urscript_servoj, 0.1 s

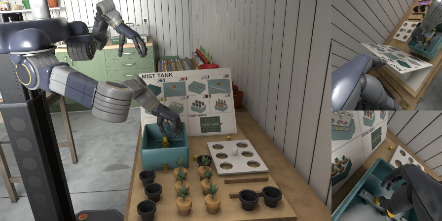R joints 29 77 -106 108 35 -72 87, 455 -43 83, 0 2 -100, 100 9 0, 21, tips 15 29 123, 24 65 125, 6 65 126, -10 40 66, -21 39 60. L joints 87 94 -36 130 113 -93 29, 295 227 361, 0 0 -100, -92 40 0, 96, tips 15 12 123, 21 -106 124, 4 -106 125, -13 -107 122, -28 -104 102. Torso joints 562. Base. Camera 477 -1002 560, -3 93 -37, 100 1 -6
servoj([0.5043, 1.3448, -1.8586, 1.8810, 0.6089, -1.2646, 1.5198]) # right
rq_move(200) # right
set_thumb([0.015, 0.029, 0.123]) # right
set_index([0.024, 0.065, 0.125]) # right
set_middle([0.006, 0.065, 0.126]) # right
set_ring([-0.010, 0.040, 0.066]) # right
set_little([-0.021, 0.039, 0.060]) # right
servoj([1.5202, 1.6406, -0.6347, 2.2688, 1.9767, -1.6259, 0.5059]) # left
rq_move(0) # left
set_thumb([0.015, 0.012, 0.123]) # left
set_index([0.021, -0.106, 0.124]) # left
set_middle([0.004, -0.106, 0.125]) # left
set_ring([-0.013, -0.107, 0.122]) # left
set_little([-0.028, -0.104, 0.102]) # left
set_torso([0.562])
set_base([0.000, 0.000, 0.0000])

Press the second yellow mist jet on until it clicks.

servoj([0.5003, 1.3119, -1.9072, 1.8531, 0.5502, -1.2485, 1.5435]) # right
rq_move(199) # right
set_thumb([0.015, 0.029, 0.124]) # right
servoj([1.5109, 1.6501, -0.6404, 2.2559, 1.9737, -1.6253, 0.5058]) # left
set_torso([0.560])
set_base([0.000, 0.000, 0.0001])
